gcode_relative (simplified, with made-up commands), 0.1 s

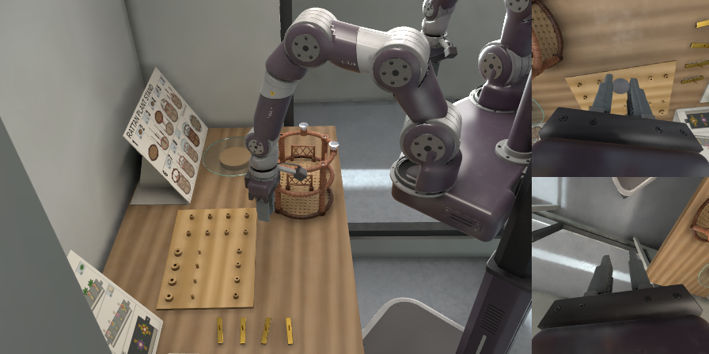R 290 -273 309, 0 0 -100, 34 94 0, 29. L 387 322 170, 0 1 -100, -37 93 1, 26. Base. Camera -238 949 1010, 54 -55 -63, -74 -67 -5

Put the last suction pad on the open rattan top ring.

T2 G91 G1 X5.0 Y-25.9 Z14.5 A-0.2 B0.0 C-3.2 S0.0
